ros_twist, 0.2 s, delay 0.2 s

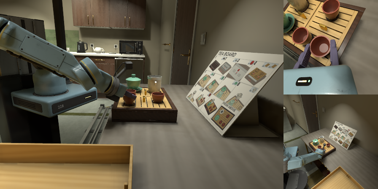R 555 -19 912, 39 77 -50, 90 -44 2, 51. Base. Camera 855 -548 1098, -42 86 -28, 89 45 3

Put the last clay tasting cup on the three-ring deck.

twist: {linear: {x: 0.001, y: 0.001, z: -0.002}, angular: {x: 0.00, y: 0.00, z: 0.00}}
gripper: {position: 0.042}
cmd_vel: {linear: {x: 0.000, y: 0.000}, angular: {z: 0.00}}
